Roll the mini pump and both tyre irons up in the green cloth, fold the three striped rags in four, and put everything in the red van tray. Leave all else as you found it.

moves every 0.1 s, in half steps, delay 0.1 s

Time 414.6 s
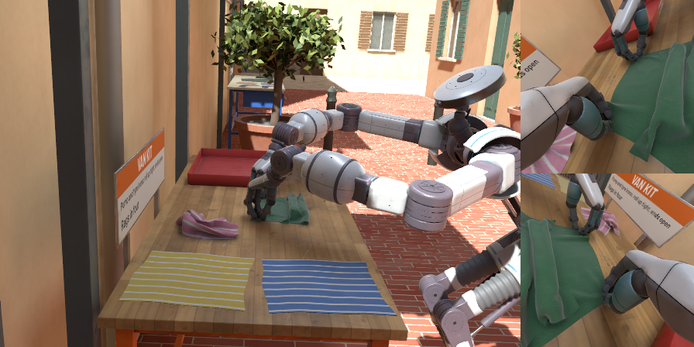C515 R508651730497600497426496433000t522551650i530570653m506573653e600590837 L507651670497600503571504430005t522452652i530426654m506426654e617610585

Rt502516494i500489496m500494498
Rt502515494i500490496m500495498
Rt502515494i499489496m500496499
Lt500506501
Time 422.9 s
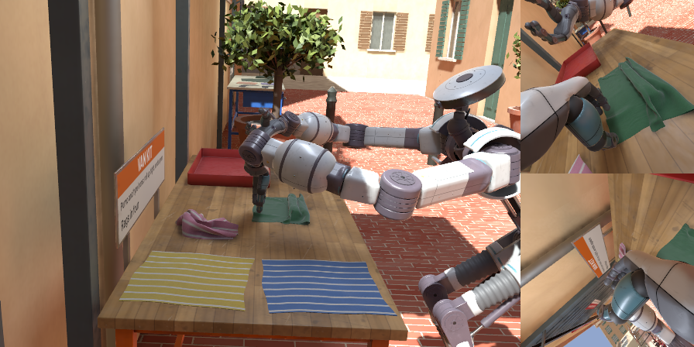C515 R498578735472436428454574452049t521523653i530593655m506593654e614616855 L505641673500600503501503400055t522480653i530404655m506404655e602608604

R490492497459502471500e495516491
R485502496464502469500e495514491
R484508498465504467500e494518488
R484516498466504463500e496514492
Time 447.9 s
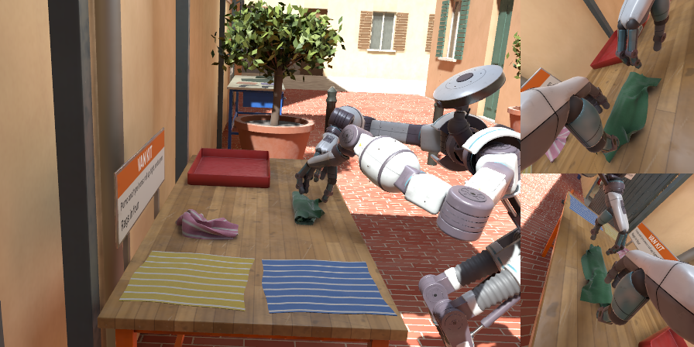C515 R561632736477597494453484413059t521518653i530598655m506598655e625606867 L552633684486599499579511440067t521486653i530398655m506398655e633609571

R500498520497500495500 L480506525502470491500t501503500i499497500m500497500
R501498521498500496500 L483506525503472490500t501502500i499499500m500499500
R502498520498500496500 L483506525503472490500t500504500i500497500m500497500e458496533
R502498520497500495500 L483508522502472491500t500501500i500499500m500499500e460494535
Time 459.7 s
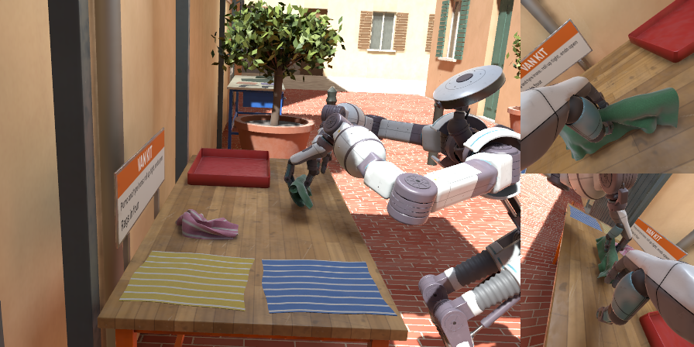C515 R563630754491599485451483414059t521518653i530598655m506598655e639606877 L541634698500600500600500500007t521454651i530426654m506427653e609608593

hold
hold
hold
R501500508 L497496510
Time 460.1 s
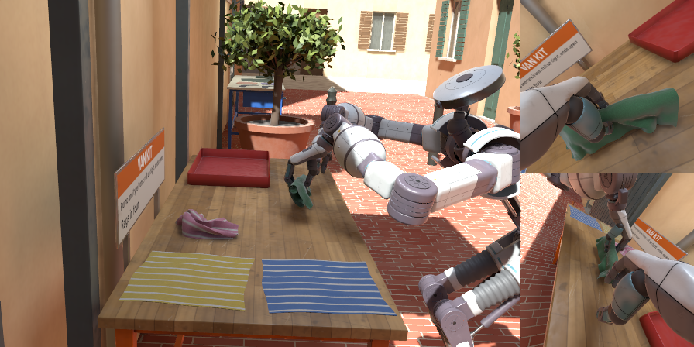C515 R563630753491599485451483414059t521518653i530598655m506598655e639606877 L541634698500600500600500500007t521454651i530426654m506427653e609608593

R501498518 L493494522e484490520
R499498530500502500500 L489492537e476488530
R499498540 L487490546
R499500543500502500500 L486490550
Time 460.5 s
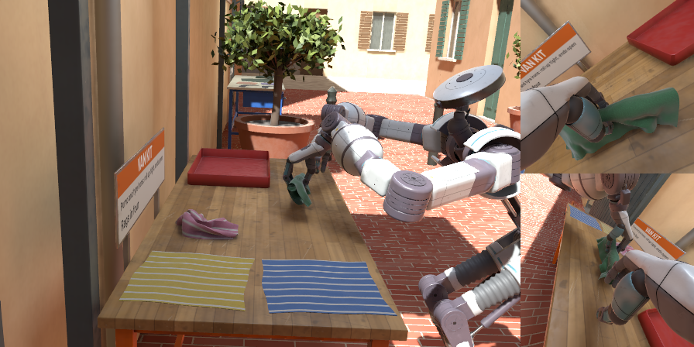C515 R563630758491599486451483415059t521518653i530598655m506598655e644606880 L540633704500600500600500500007t521454651i530426654m506427653e604607600

R499498543 L485492552
R499496540500502500500 L485494552
R501496541 L486496550
R501498541500502500500 L485498552e473492547
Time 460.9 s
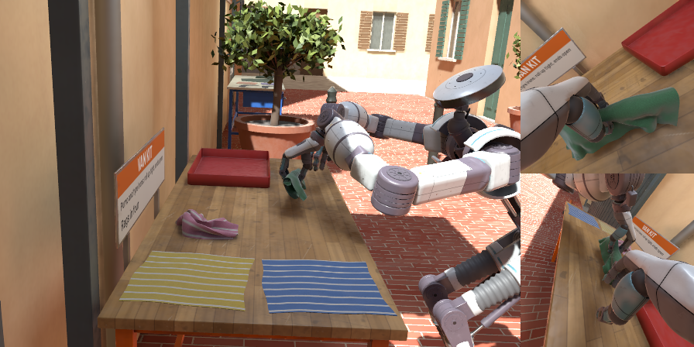C515 R563629767491599485449483415059t521518653i530598655m506598655e651606883 L536631715500600500600500500007t521454651i530426654m506427653e598607610

R499500543 L484500556e473490547
R499500543500502500500e530490514 L484502559e474494553
R499498543 L483504560e474498556
R501496541500502500500 L484502559e475498557
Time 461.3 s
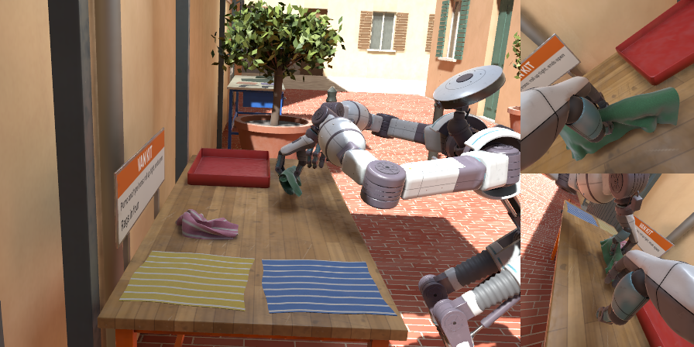C515 R563629777490598486448483416059t521518653i530598655m506598655e658604886 L533632727500600500600500500007t521454651i530426654m506427653e592605621

R501498541 L488506554e479502552
R499498540500502500500 L491506544e486502537
R501498541 L494510531e491502524
R501498541500502500500 L504514518
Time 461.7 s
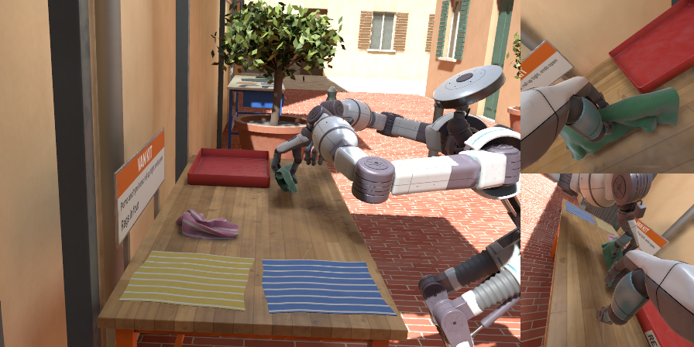C515 R563628786490598485447482417059t521518653i530598655m506598655e664603889 L530633738500600500600500500007t521454651i530426654m506427653e588605630

R501498541500504500500 L511516511
R499498540 L516516505500500503500
R498496542 L519514502
R501498541501502498500 L520512500500500503500
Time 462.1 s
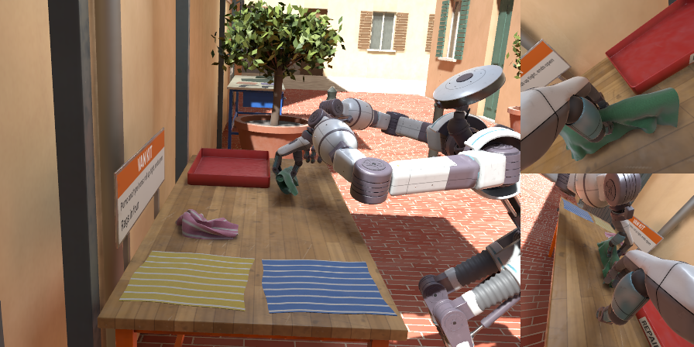C515 R563628795490598485446482418059t521518653i530598655m506598655e670603891 L532637740499600500600501501007t521454651i530426654m506427653e588608630

R501498541 L523510500500500503500
R499498543500502500500 L526508500499500504500
R499498540500502500500 L526504500499500504500
R500498533 L523502500
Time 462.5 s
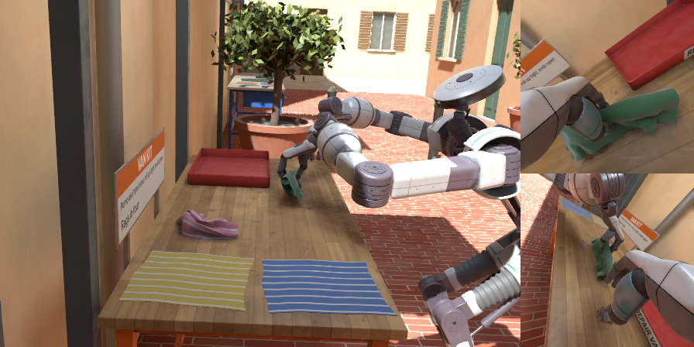C515 R563628804490598486445483419059t521518653i530598655m506598655e674602892 L537639741496600500600504500006t521454651i530426654m506427653e589609629

R500498523 L517500501499500502500
R501500511 L508500499
R500500503
hold
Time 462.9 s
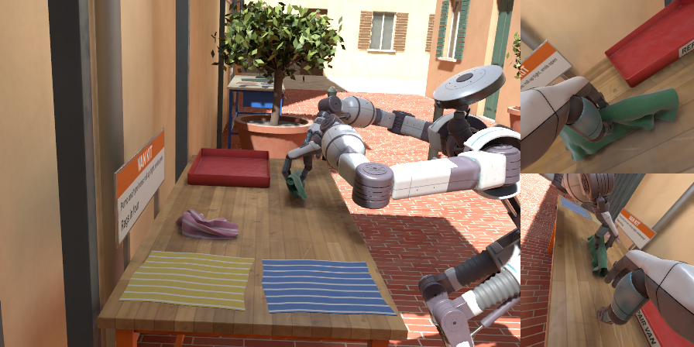C515 R563627809490598486444483419059t521518653i530598655m506598655e676602892 L540639740495600500600505500006t521454651i530426654m506427653e589610629

hold
hold
L504500501500500503500m501505498
L509502502502500507500
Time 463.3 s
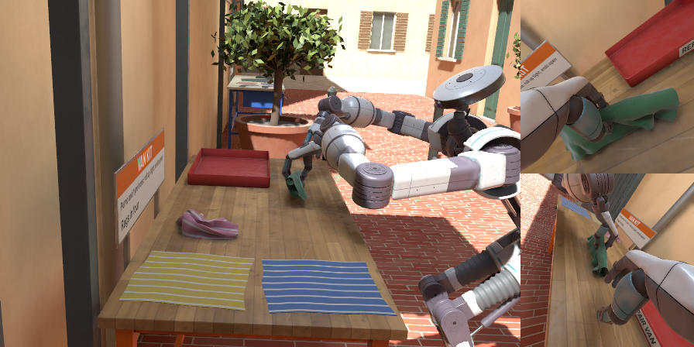C515 R563627808490599486444483419059t521518653i530598655m506598655e676602892 L541640741494600500600506500006t521454651i530426654m506427653e589610629

L513506500501500511500e503500492
L517508498499500514500e503498490
L520506500499500514500
L522508502500500516500
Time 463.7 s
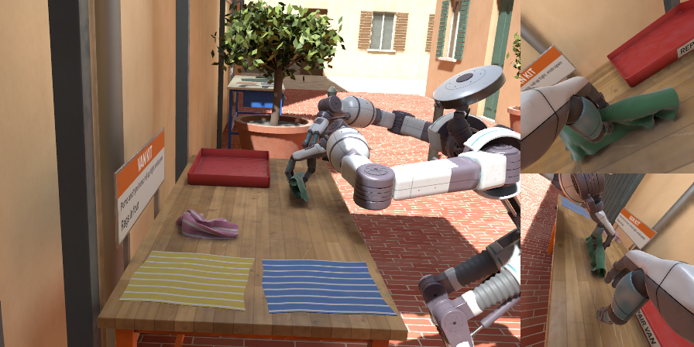C515 R563627808490599486444483419059t521518653i530598655m506598655e676602892 L544641740484599500599516500006t521454651i530426654m506428653e590610627

L520508500500500516500
L520508500499500514500
L520508500499500514500
L520508500500500513500
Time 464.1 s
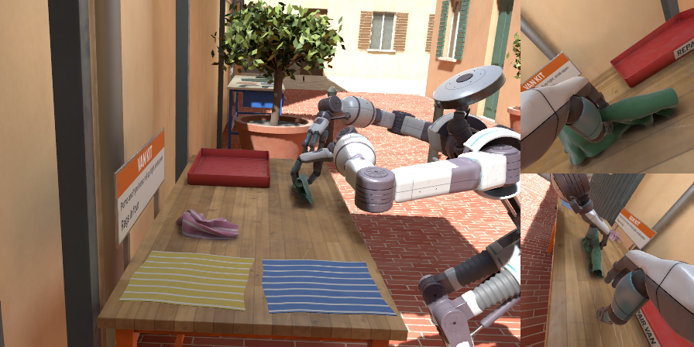C515 R563627808490599486444483419059t521518653i530598655m506598655e676602892 L548643741473596500596527500006t521453651i530426654m506428653e591612626

L518510499501500511500
L517508501500500510500e501502498
L518508499499500512500
L520506500499500512500
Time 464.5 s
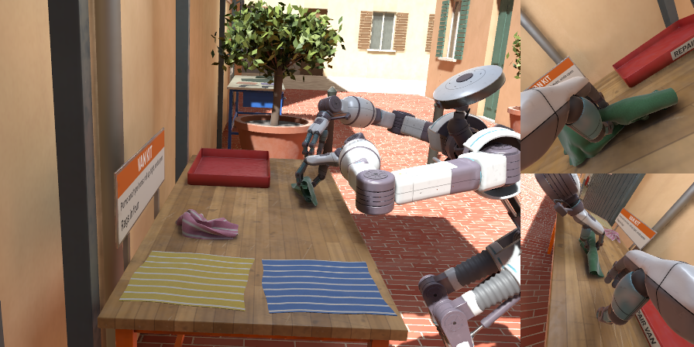C515 R563627808490599486444483419059t521518653i530598655m506598655e676602892 L551645741464593500593536500006t521453651i530426654m506428653e591614625

L520508500500500510500
L517508501500500510500
L513506500499500507500
L510504500501500506500
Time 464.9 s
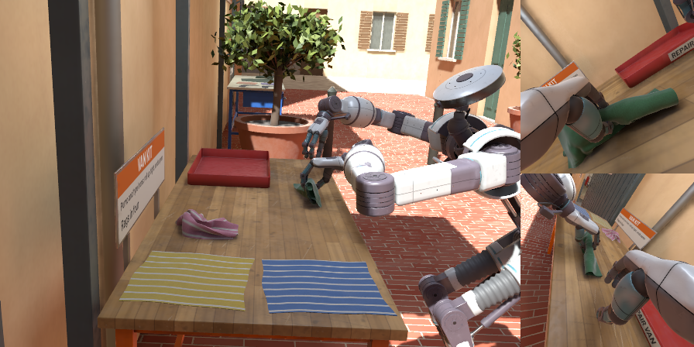C515 R563627808490599486444483419059t521518653i530598655m506598655e676602892 L555646741458591500591542500006t521453651i530427654m506428653e591616626

L507502501
hold
hold
hold
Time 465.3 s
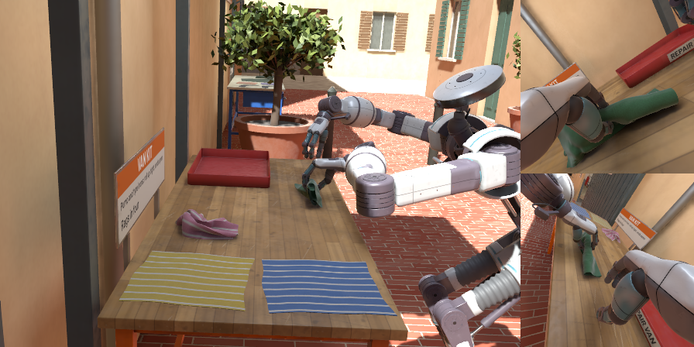C515 R563627808490599486444483419059t521518653i530598655m506598655e676602892 L555647741456590500590544500006t521453651i530426654m506428653e591616626

hold
L503500500503500500500
L507500498507500501500e503502492
L511500499512500501500e507506485
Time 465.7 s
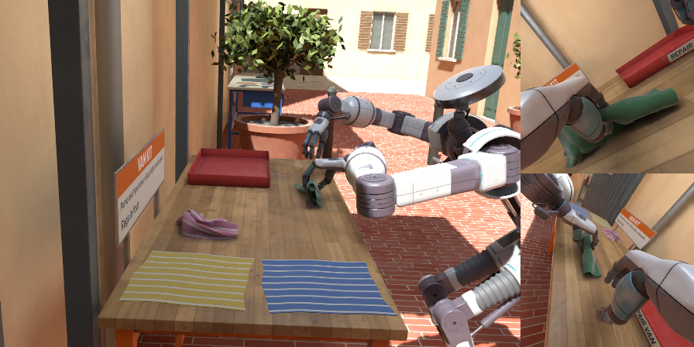C515 R563627808490599486444483419059t521518653i530598655m506598655e676602892 L556647741456590502590544502006t521453651i530426654m506428653e591617625

L514498498514500501500
L515500497516500500500
L515502497517500498500
L514502498511502493500
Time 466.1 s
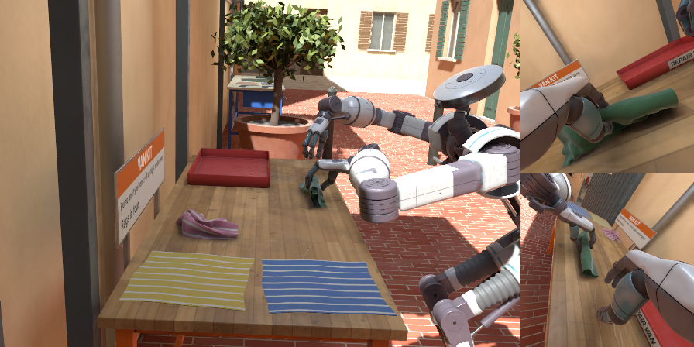C515 R563627808490599486444483419059t521518653i530598655m506598655e676602892 L559647741456589513590543507006t521453651i530427654m506428653e594621621

L514502498504502488500
L514504498503502487500
L513506500501502486500
L510508500501502486500e501498496
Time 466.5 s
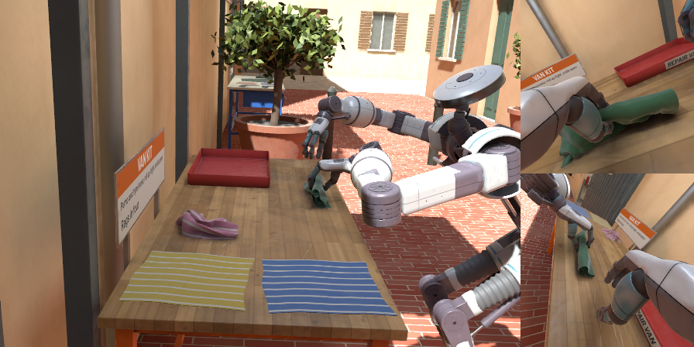C515 R563627808490599486444483419059t521518653i530598655m506598655e676602892 L562647740465592516594535506006t521453651i530426654m506427653e595622619

L507508501
L504508501501500496500
hold
hold
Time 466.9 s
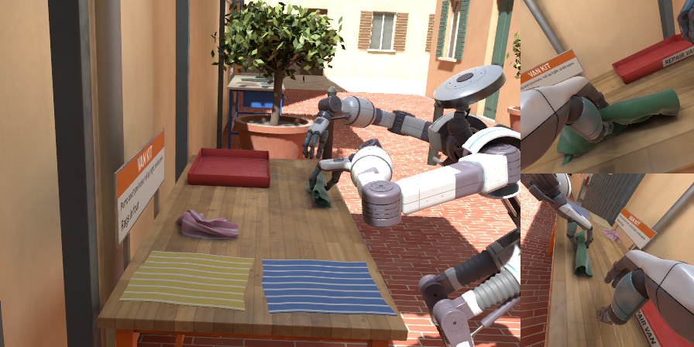C515 R563627808490599486444483419059t521518653i530598655m506598655e676602892 L564647740468593516595531506007t521453651i530426654m506426653e595621619

L500508500499502494500
L497508500499502492500
L497510500499502489500t502484495
L497510500498502486500t502485495i499512496m500505498
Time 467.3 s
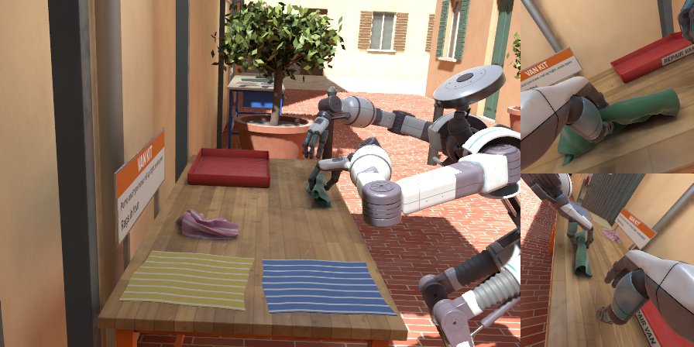C515 R563627808490599486444483419059t521518653i530598655m506598655e676602892 L563647740472595516596527505007t521453651i530426654m506426653e595621619

L494510501498502486500t502490497i499509497m500504499
L494510501498502486500t501500500i500502499m500499500
L496510499497502485500t500509502i500495501m500495501
L494510501497502485500t500508502i500496501m500496501
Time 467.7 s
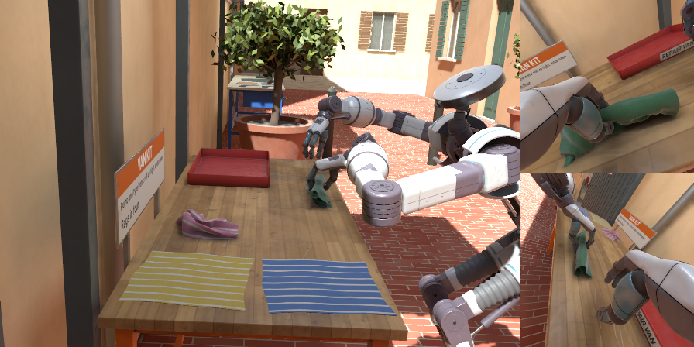C515 R563627808490599486444483419059t521518653i530598655m506598655e676602892 L563647740482597515598517503013t522457652i530424654m506424654e595620619

L493508502498502486500t499510501i500494501m499493501e497492500
L494504501498502486500t500505500i500498500m499497500
L496500499499502489500t500506500i500495500m500495500
L497498500498502493500t500503500i500499500m500499500
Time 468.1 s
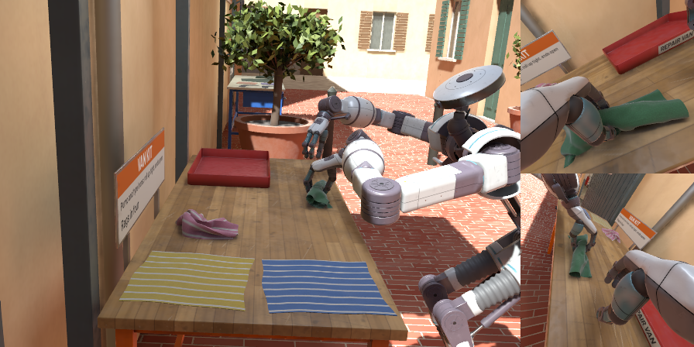C515 R563627808490599486444483419059t521518653i530598655m506598655e676602892 L562648741492599514600508501029t521467653i530418655m505418654e594619619

L497498500495500496500t500504500i500496500m500497500
L496498502495500496500t500501500i500499500m500499500
L496498502495500496500t500502500i500496500m500496500
L497498500495500496500t500499500i500499500m500498500
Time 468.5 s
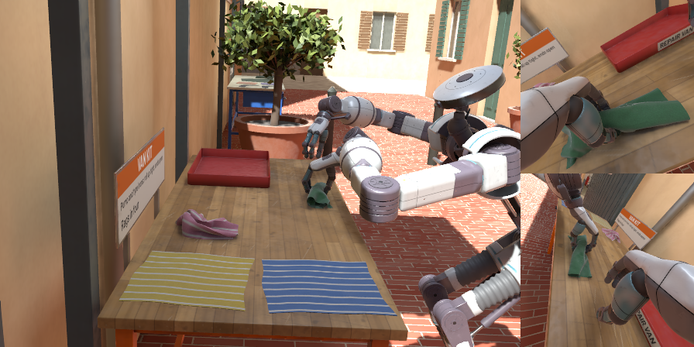C515 R563627808490599486444483419059t521518653i530598655m506598655e676602892 L562648741495599511600505501035t521470653i530415655m506415654e593617621

Lt500503500i500496500m500496500
L497498500498500499500t500506500i500493500m500493500
Lt500507500
L500500500
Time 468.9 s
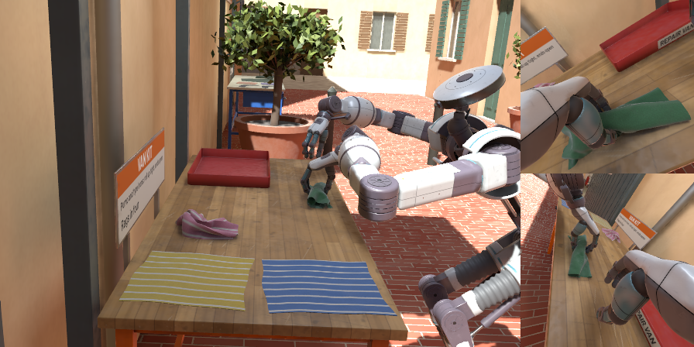C515 R563627808490599486444483419059t521518653i530598655m506598655e676602892 L561648741497600509600503501047t521476653i530408655m505408655e593617622

hold
hold
hold
L500494500497500500500i500499500
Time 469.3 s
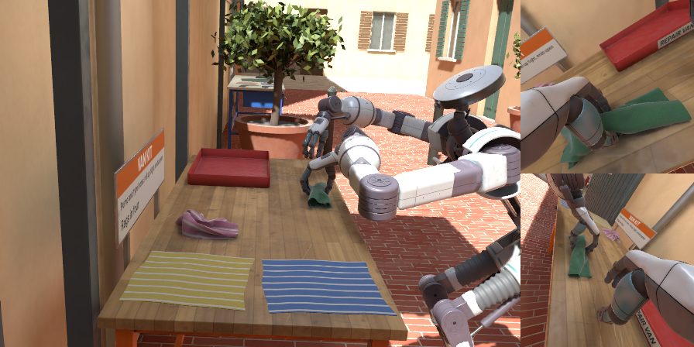C515 R563627808490599486444483419059t521518653i530598655m506598655e676602892 L562648741497600509600503501050t521477653i530407655m505407655e593617622

L500486500496500499500m500499500
L499476502494500498500t500503500i500497500m500497500
L498470503492500497500t500501500i500499500m500499500
L498470503491500495500t500504500i500496500m500497500
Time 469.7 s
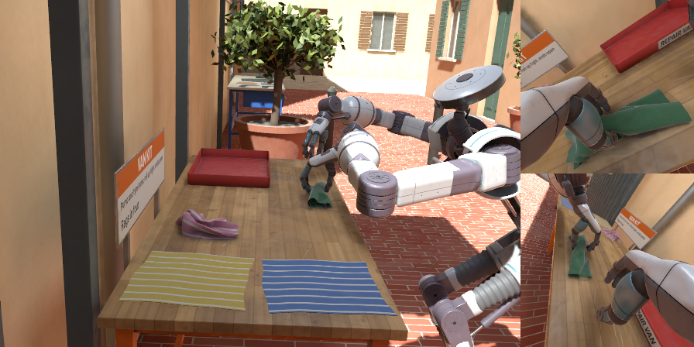C515 R563627808490599486444483419059t521518653i530598655m506598655e676602892 L561643741498600505600502501054t521479653i530405655m505405655e591613625

L499470502491500495500t501501500i500499500m500499500e490468513
L500472497494504498500t501503500i500497500m500497500
L497472490497510500500
L495474481500512500500
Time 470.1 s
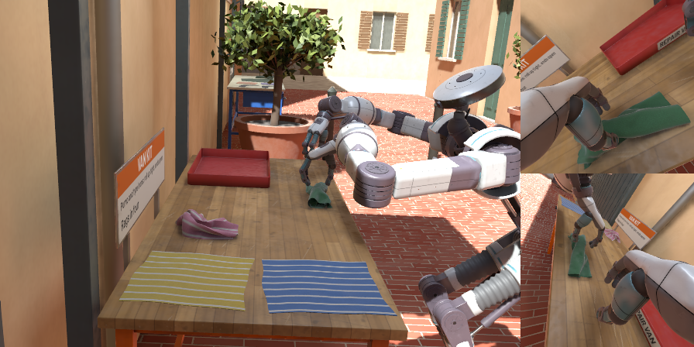C515 R563627809490599486444483419059t521518653i530598655m506598655e676602892 L561637740500600500600500497059t522482653i530402655m505402655e590608626

L494474469500512500500
L492476455500512500500
L491476447500514500500
L490476439500514500500e534488435
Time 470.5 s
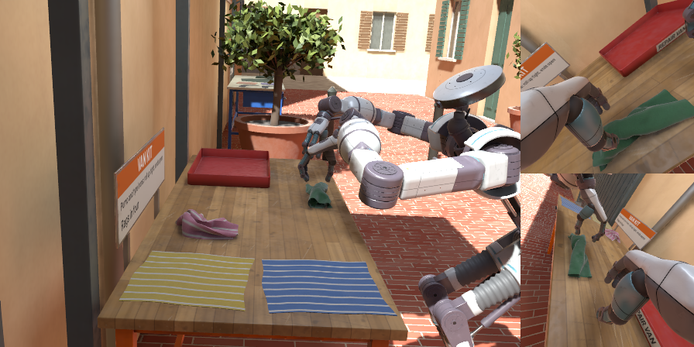C515 R563627808490598486444483419059t521518653i530598655m506598655e676602892 L559631731499600500599501487060t522482653i530402655m505402655e595606615

L488478432501512498500e539488431
L487478423501512498500e547494425
L486478420500512500500e549500424
L488484432500510500500e544498438
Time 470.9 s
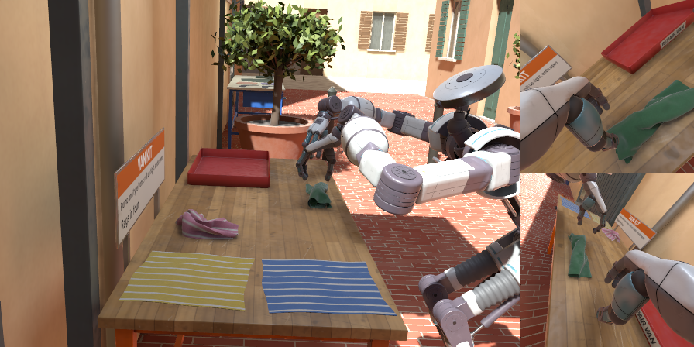C515 R563627808490598486444483419059t521518653i530598655m506598655e676602892 L557626715500600500597500478060t522482653i530402655m505402655e604604599

L491490450500506500500
L494494475
hold
hold
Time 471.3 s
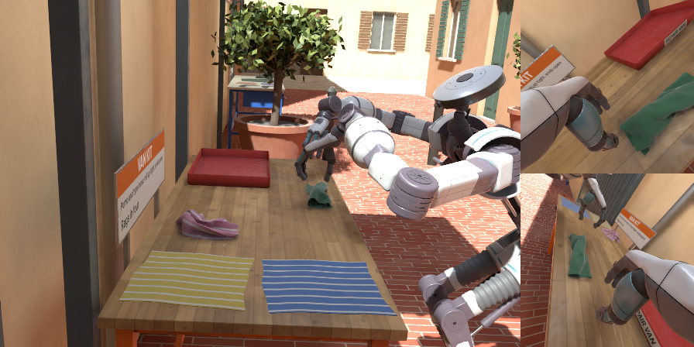C515 R563627808490599486444483419059t521518653i530598655m506598655e676602892 L555625708499600500597501475060t522482653i530402655m505402655e609604594

hold
R502500484500508500500 L502504507498504499500
R504500465501514498500 L503508512
R506500447502520497500 L504514521500506500500
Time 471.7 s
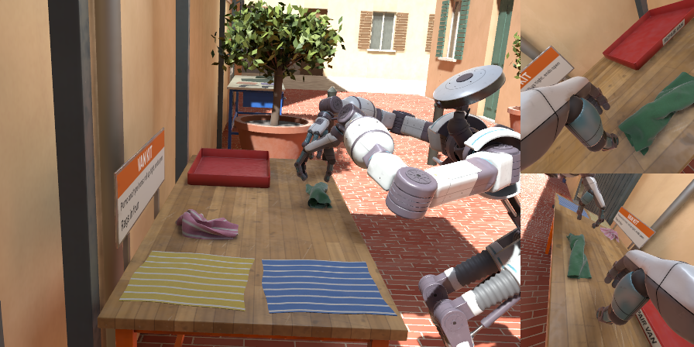C515 R563627805490599487440483422059t521518653i530598655m506598655e675602892 L556626709500600499596500473060t522482653i530402655m505402655e608605595

R505502435504526495500e471494492 L502516527500508500500
R506504431504530495500 L502518527500510500500
R508504432504530495500 L503518525500510500500
R507504437504530495500 L504518524502510501500
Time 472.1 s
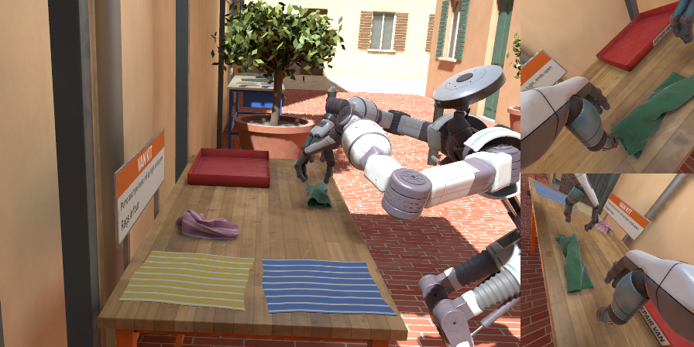C515 R565628791492599492424488436059t521518653i530598655m506598655e668602890 L556630715500600499594500466060t522482653i530402655m505402655e606607598

R506506441501530496500 L503516522502508501500
R506508444502530494500 L502516520500508500500
R505508448504530495500 L504516518500510500500
R504508452504530495500e440494473 L502514514501510498500
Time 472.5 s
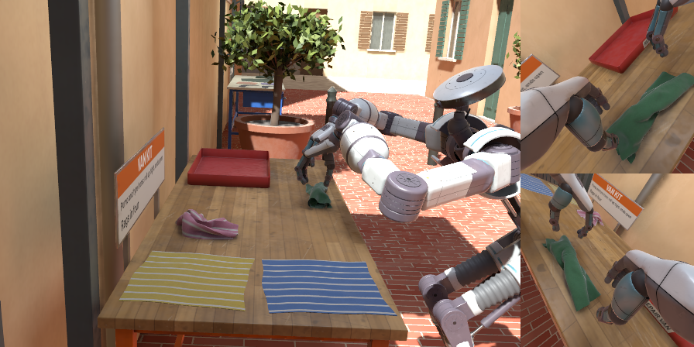C515 R566630779494600495411493455059t521518653i530598655m506598655e656603886 L557633720500600499592500460060t522482653i530402655m505402655e604609600

R505510455504530495500 L501514511501510498500
R505510458504530495500 L501514508500508500500
R503510464504530495500 L501514506502508501500
R502512468504530495500 L499514504
